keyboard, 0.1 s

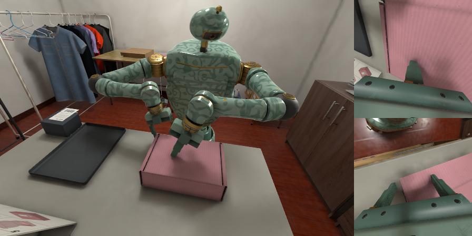R -36 468 585, 32 93 -16, 93 -35 -13, 91. L 7 423 421, -40 91 -10, 90 37 -23, 0. Base. Camera 1266, 2 54 84, 100 -4 0

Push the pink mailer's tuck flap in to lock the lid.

R> f1 s1 j2 x1
